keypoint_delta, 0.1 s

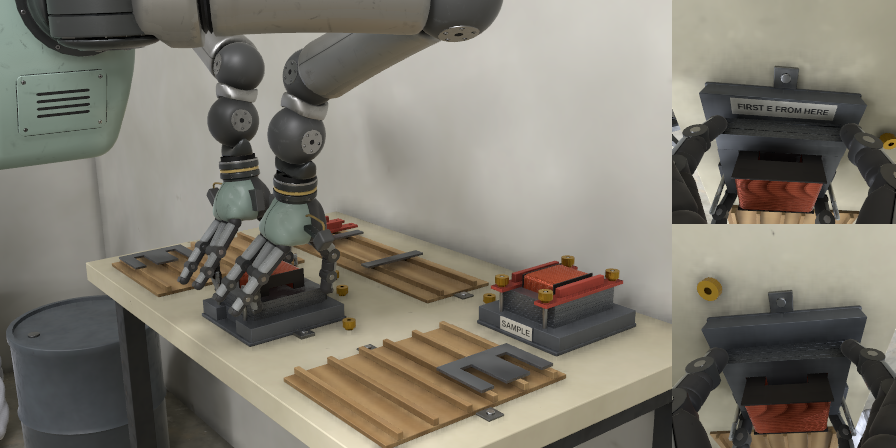R -76 419 1159, -8 99 13, -83 1 -56, 98, tips 0 -59 145, 23 103 129, 0 57 147, -23 103 129. L -142 421 1257, 8 99 -11, 82 0 57, 98, tips 0 59 145, 23 -103 129, 0 -57 147, -23 -101 131. Base. Camera 470, -1 27 96, 100 3 0

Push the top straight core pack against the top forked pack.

R503497496503501504496501498t500499500i500500500m500500499r500500500 L498499503497500497504500502t500499499i500499499m500499500r500497497 B500500500
